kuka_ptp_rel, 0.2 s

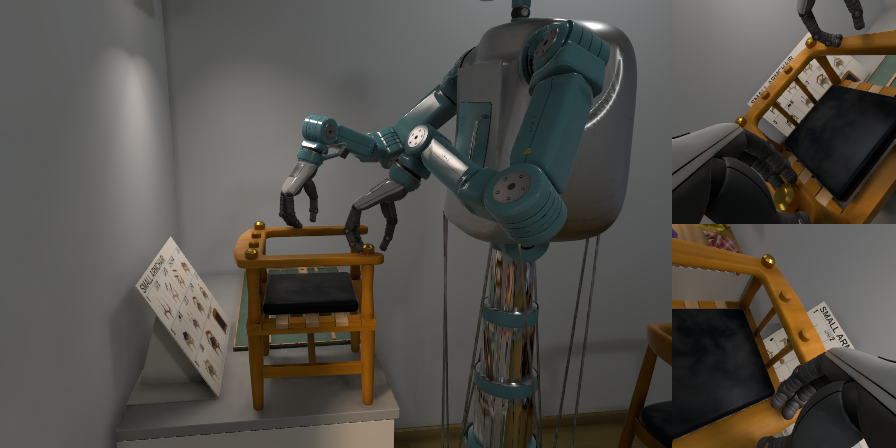R joints 41 28 -45 98 42 -83 15, 466 -141 1105, -19 -10 -98, 85 49 -21, 28, tips 15 25 125, 24 68 125, 6 68 125. L joints 30 38 -63 134 11 -91 61, 337 112 1106, 0 0 -100, -98 18 0, 30, tips 15 -26 124, 24 -70 125, 6 -73 126. Torso joints 551. Base. Camera 494 1166 1387, -8 -97 -22, -100 8 -1

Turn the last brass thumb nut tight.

R: PTP_REL {A1 0.08, A2 -0.08, A3 -0.01, A4 -0.26, A5 0.04, A6 0.07, A7 -0.12}
R: GRIP(37.9)
R: SET_index({index_x 0.6, index_y -0.9, index_z 1.1})
L: PTP_REL {A1 -0.27, A2 -2.16, A3 -1.18, A4 0.21, A5 -1.70, A6 -2.01, A7 0.53}
L: GRIP(27.2)
L: SET_index({index_x 0.0, index_y -0.2, index_z -0.1})
